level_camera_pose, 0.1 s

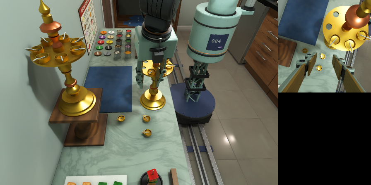R 46 469 544, -3 98 19, 98 0 18, 56. Camera 726, 1 70 71, 100 -1 0
R511617386497598519598500518056

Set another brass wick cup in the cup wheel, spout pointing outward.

R512630384493598519594500533056
